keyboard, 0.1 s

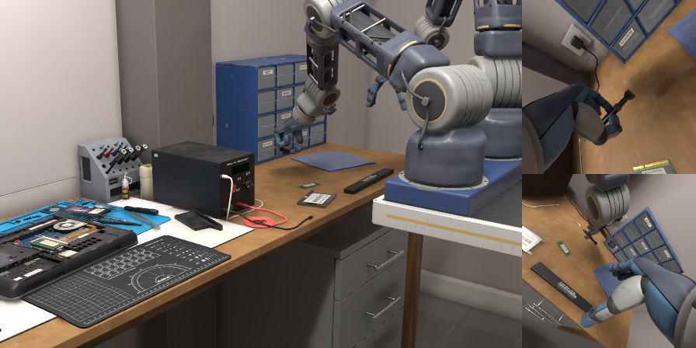R 332 269 1697, 0 100 0, -80 0 61, 81, tips 13 -10 103, 18 89 104, 3 90 105, -11 90 102. L 77 415 1747, 0 100 -1, 85 0 -53, 2, tips 15 -28 90, 16 -46 92, 6 -38 53, -9 -35 47. Camera 1238, 0 26 97, 100 0 0

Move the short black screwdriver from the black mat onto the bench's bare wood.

L> d3 f15 w4 x2
